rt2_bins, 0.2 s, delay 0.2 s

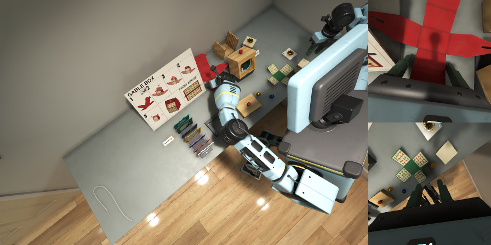R 236 -448 1000, -6 7 -100, -72 -69 0, 39. L 648 -133 821, 42 -27 -86, -54 -84 0, 90. Base. Camera 463 428 1807, 20 -22 -95, -85 -52 -6

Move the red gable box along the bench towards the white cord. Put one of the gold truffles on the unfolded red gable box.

0 123 126 93 135 135 120 166 128 128 128 128 128 128 47 128 128 128
